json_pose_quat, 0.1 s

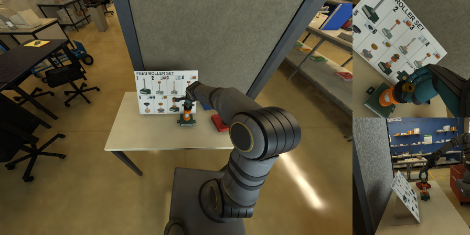R 511 145 999, -2 1 -100, 100 6 -2, 20, tips 13 23 104, 20 55 105, 5 57 105. Base. Camera 14 167 1510, 61 6 -79, 10 -100 0
{"arm": {"position": [0.511, 0.145, 0.999], "rotation": [0.009, -0.687, -0.727, 0.002], "gripper": 0.020, "thumb": [0.013, 0.023, 0.104], "index": [0.020, 0.055, 0.105], "middle": [0.005, 0.057, 0.105]}, "base": [0.000, 0.000, 0.000]}

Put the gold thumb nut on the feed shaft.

{"arm": {"position": [0.513, 0.144, 0.999], "rotation": [0.000, -0.856, -0.517, 0.002], "gripper": 0.006, "thumb": [0.014, 0.042, 0.098], "index": [0.019, 0.047, 0.102], "middle": [0.005, 0.046, 0.101]}}
